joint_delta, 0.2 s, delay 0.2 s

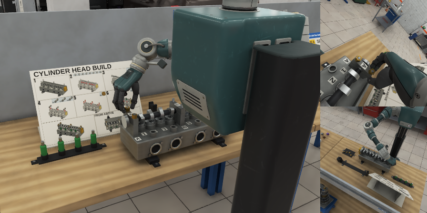R joints 72 28 -85 85 -76 60 125, 510 48 173, 0 0 -100, -22 98 0, 26, tips 16 27 124, 24 70 125, 6 67 125, -10 42 58, -22 41 53. Torso joints 847. Base. Camera -426 442 640, 79 -45 -42, -48 -88 3

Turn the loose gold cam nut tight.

R526337493261583818001504t499498500i500500499m500502500r500500505l501499505 B500500501
